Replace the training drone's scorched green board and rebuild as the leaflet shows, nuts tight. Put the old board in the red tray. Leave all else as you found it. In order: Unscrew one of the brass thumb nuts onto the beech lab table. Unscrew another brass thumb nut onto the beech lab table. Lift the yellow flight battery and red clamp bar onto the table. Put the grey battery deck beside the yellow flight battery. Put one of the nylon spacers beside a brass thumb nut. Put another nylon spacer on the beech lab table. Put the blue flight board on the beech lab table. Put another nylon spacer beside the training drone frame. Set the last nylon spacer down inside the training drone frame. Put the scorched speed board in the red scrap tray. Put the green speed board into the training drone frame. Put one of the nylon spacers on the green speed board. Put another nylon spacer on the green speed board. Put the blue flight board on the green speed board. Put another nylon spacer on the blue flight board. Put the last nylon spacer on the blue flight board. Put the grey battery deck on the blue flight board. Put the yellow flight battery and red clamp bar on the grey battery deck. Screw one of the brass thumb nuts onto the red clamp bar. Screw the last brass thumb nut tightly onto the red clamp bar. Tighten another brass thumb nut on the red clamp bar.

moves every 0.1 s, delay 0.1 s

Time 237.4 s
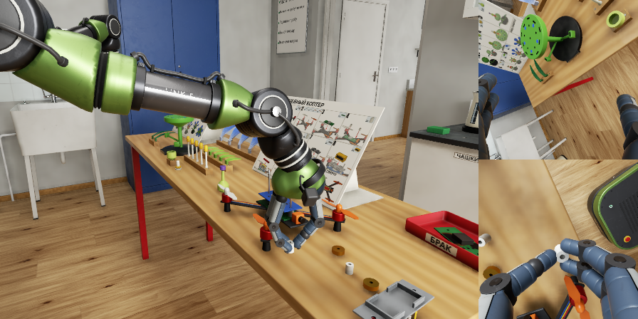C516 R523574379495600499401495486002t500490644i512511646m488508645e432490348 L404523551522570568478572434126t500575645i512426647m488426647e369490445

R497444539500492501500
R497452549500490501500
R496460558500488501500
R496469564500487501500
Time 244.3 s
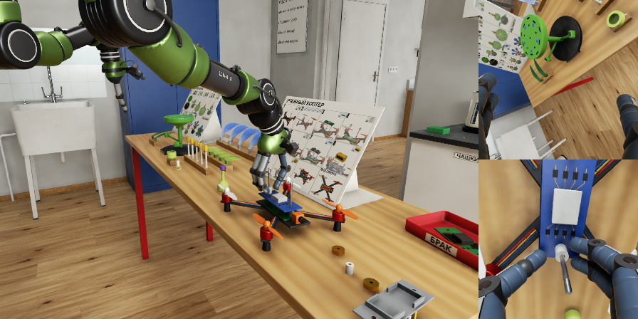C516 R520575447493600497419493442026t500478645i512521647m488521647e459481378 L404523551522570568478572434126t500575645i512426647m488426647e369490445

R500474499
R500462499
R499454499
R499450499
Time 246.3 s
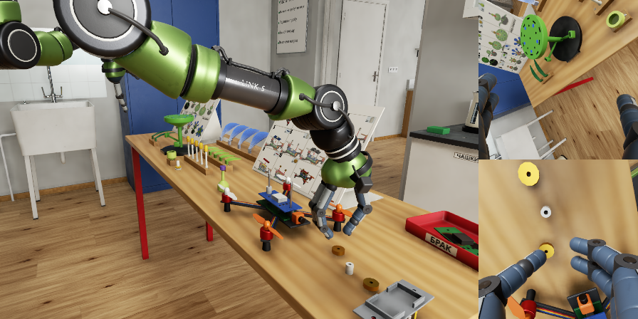C516 R547577388493600500401493487026t500478645i512521647m488521647e458486358 L404523551522570568478572434126t500575645i512426647m488426647e369490445

R510513475
R505507486
hold
hold
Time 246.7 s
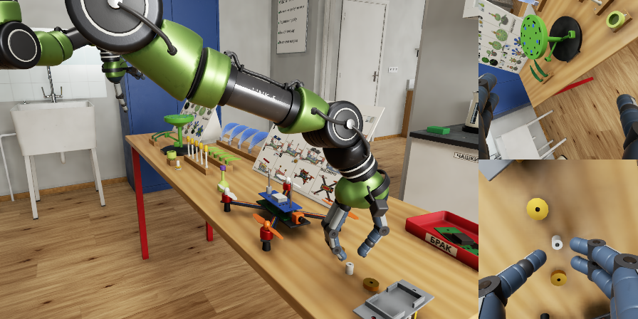C516 R550582380494600500400494493026t500478645i512521647m488521647e462485357 L404523551522570568478572434126t500575645i512426647m488426647e369490445

hold
hold
R500507499
R501515499499501500500
R501520499
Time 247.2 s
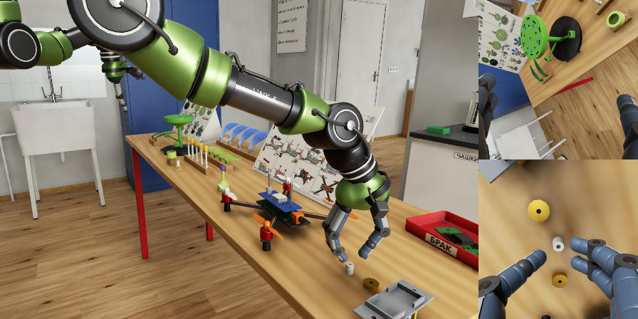C516 R551583380494600500400494493026t500478645i512521647m488521647e464484357 L404523551522570568478572434126t500575645i512426647m488426647e369490445

R500519500
R500513500
R499508500
hold
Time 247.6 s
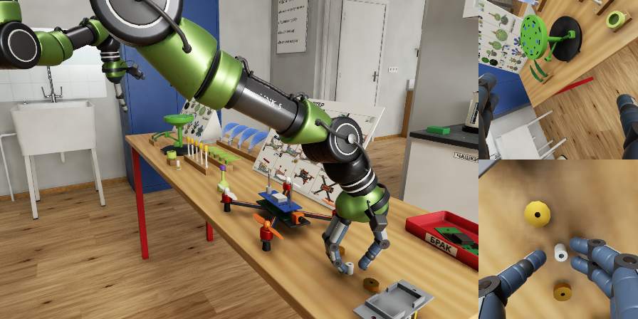C516 R551588380494600499400494494026t500478645i512521647m488521647e468483359 L404523551522570568478572434126t500575645i512426647m488426647e369490445

hold
hold
hold
Rt500504500i500494499m500495500
Rt500510500
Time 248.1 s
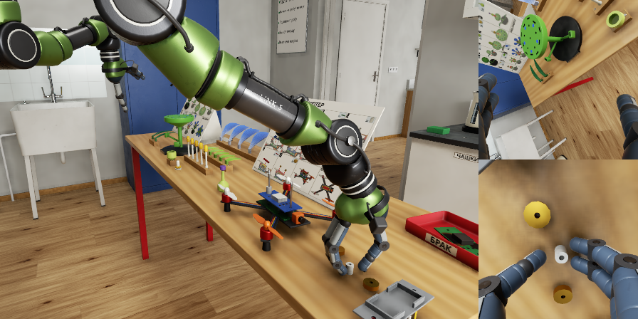C516 R551589380494600499400494494025t500478645i512521647m488521647e469482359 L404523551522570568478572434126t500575645i512426647m488426647e369490445

Rt500505500i500494500m500495500
Rt500505500i500495500m500494500
Rt500503500i500495500m500495500
Rt500502499i500498499m500498499
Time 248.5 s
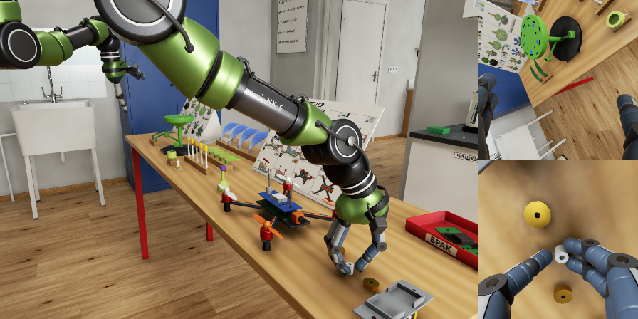C516 R551589380494600499400494494011t500486645i512514647m488514647e469482359 L404523551522570568478572434126t500575645i512426647m488426647e369490445

Rt500506498i500496498m500496498
Rt500501500i500499500m500498500
Rt500504499i500497499m500496499
Rt500505498i500496499m500495499
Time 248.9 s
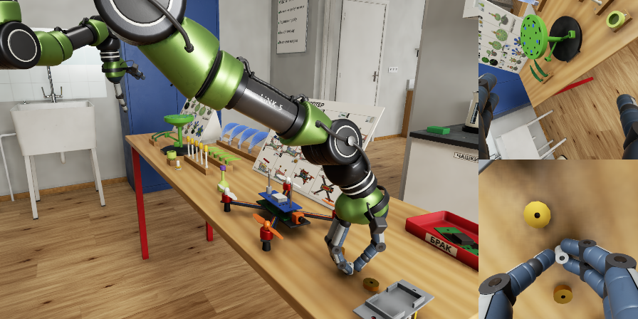C516 R551589380494600499400494494006t500488645i512511646m488512646e469482359 L404523551522570568478572434126t500575645i512426647m488426647e369490445

hold
hold
hold
Ri500497499
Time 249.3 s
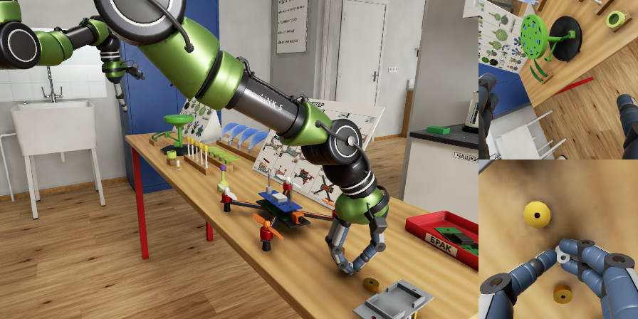C516 R551589380494600499400494494002t500491644i512510646m488510646e469482359 L404523551522570568478572434126t500575645i512426647m488426647e369490445

hold
Rt500502499
Rt500502500i500498500m500498500
hold
R499497499m500498499
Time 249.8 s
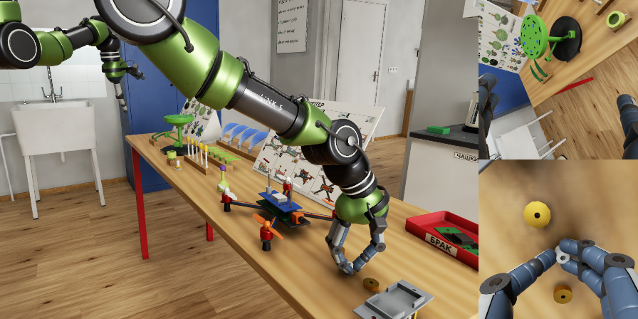C516 R551589380494600499400494494003t500490644i512510646m488509646e469482359 L404523551522570568478572434126t500575645i512426647m488426647e369490445

R499491499i500497499
R498484501i500498499m500498499
R495474509500497499500t500502499
R490466519500495500500m500499500
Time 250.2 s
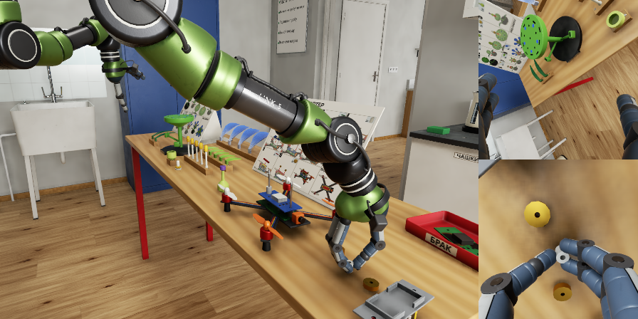C516 R551587380494600499400494494003t500490645i512510646m488509646e467483359 L404523551522570568478572434126t500575645i512426647m488426647e369490445

R483459531500492500500t500501500i500499500
R478455541500490500500
R475454549500489500500m500499500
R473455553500488500500t500501500
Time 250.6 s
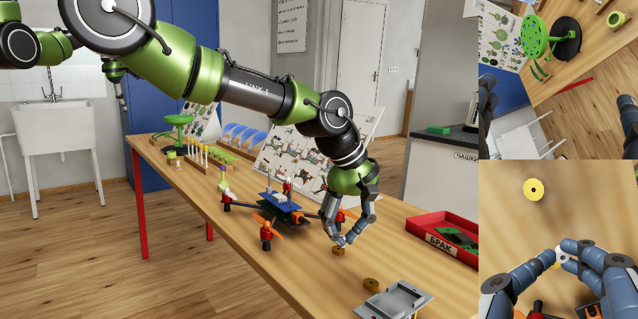C516 R547575390495600498401495486003t500490645i512510647m488510646e456487358 L404523551522570568478572434126t500575645i512426647m488426647e369490445

R472458555500487501500
R471461556501486501500t500500499i500499500
R472464557501486501500
R472469555501487501500
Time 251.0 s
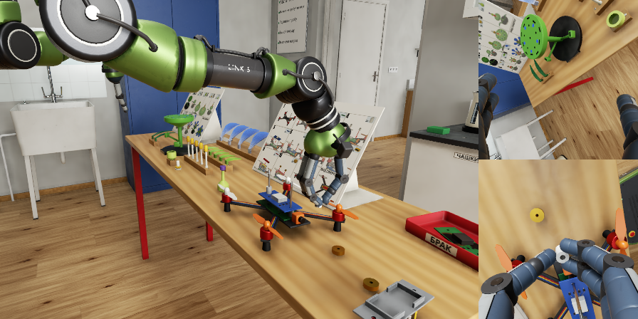C516 R540563404495600497403494475004t500489645i512510647m488510647e452488359 L404523551522570568478572434126t500575645i512426647m488426647e369490445

R475478548500489500500
R479487540500491500500t500501500
R486498527t500502500i500499499
R492506515501496501500i500498499m500499499
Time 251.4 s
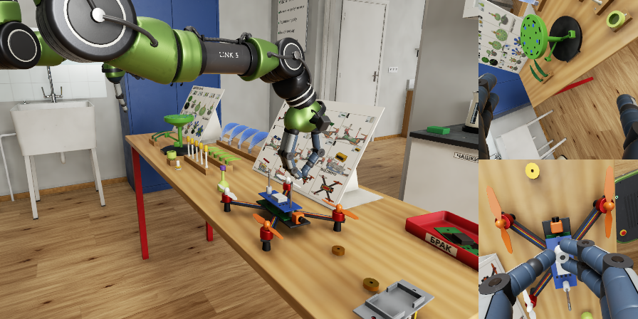C516 R532556420495600497407494463004t500489645i512510647m488510647e451487362 L404523551522570568478572434126t500575645i512426647m488426647e369490445

R496508506
Rt500501500i500499500
hold
hold
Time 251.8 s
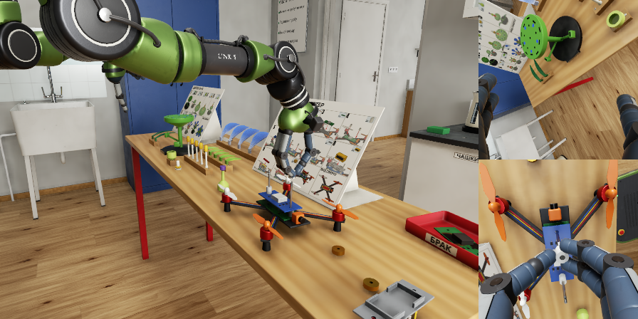C516 R530557424494600497409494460003t500489645i512510647m488509646e451487363 L404523551522570568478572434126t500575645i512426647m488426647e369490445

Rm500500501
hold
hold
R500501499500500499500
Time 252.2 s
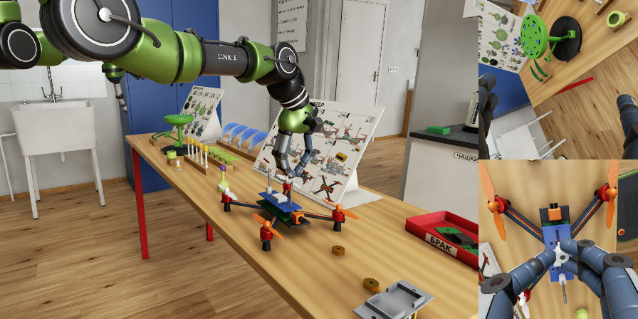C516 R530558424494600497409494459004t500489645i512510647m488510647e451487363 L404523551522570568478572434126t500575645i512426647m488426647e369490445

R500502500500500498500m500500499
R500504500
R500504499
R500505499
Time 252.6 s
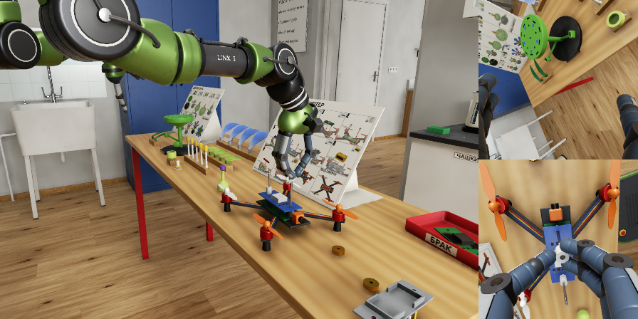C516 R530558424496600497409495459004t500489645i512510647m488510647e451487363 L404523551522570568478572434126t500575645i512426647m488426647e369490445

R500505499t500500499
R500505499
R500504499
R499503499t500502500m500499500
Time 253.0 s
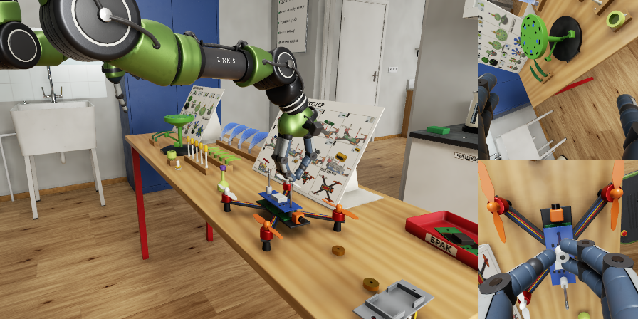C516 R531560424496600497409495459004t500489645i512510647m488510646e451487364 L404523551522570568478572434126t500575645i512426647m488426647e369490445

Rt500503499i500498499m500497499
Rt500504499i500497499
Rt500503499
Ri500498499
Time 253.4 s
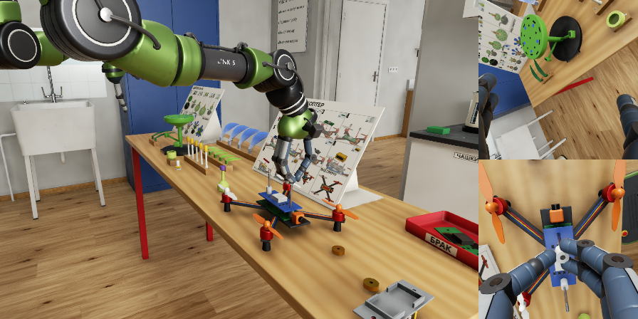C516 R530561424496600497409495459003t500490645i512510647m488509646e451487364 L404523551522570568478572434126t500575645i512426647m488426647e369490445

Rm500499499
Rt500501500i500499500m500499500
R500501499
R500503499m500499500
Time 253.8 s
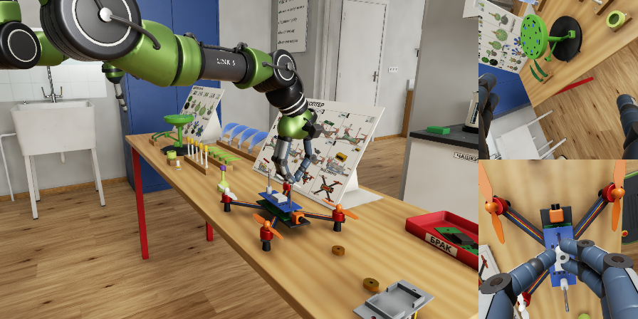C516 R530561424496600497409495459003t500490645i512510647m488510646e451487364 L404523551522570568478572434126t500575645i512426647m488426647e369490445

R500504499t500501500
R500505499i500499499
R500505499
R499505499t500501500
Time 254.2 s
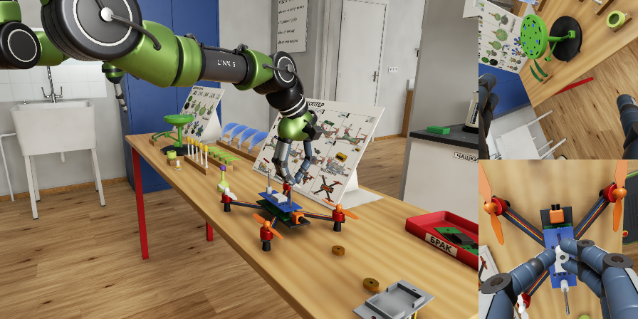C516 R531562424496600497409495459004t500489645i512510647m488510647e452487364 L404523551522570568478572434126t500575645i512426647m488426647e369490445

Rm500500499
hold
hold
R500500499t500500499
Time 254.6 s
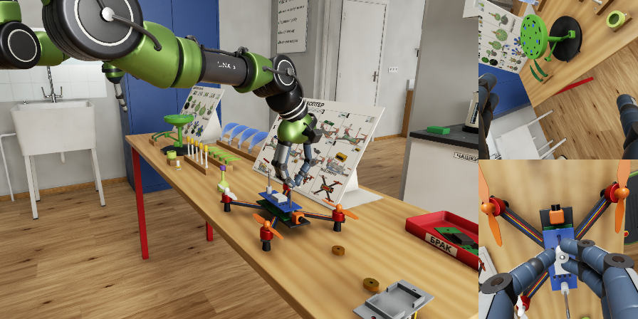C516 R530563424496600497409495459004t500489646i512510646m488510646e452487364 L404523551522570568478572434126t500575645i512426647m488426647e369490445

Rm500500501
hold
Rt500503500i500498500m500498500
R499500499t500504499i500497499m500497499
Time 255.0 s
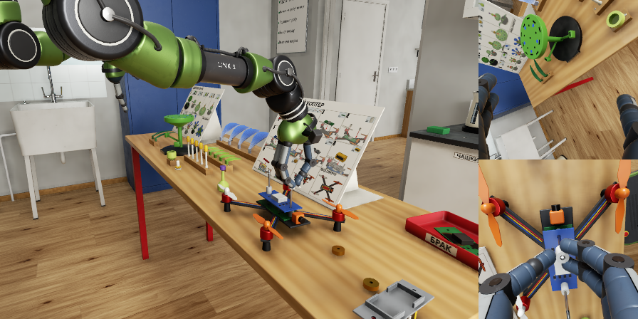C516 R531564424496600497409495459004t500489645i512510646m488510647e452487364 L404523551522570568478572434126t500575645i512426647m488426647e369490445

R499505499t500503499i500498499
R499511499i500497499
R499519499
R500524499i500498500
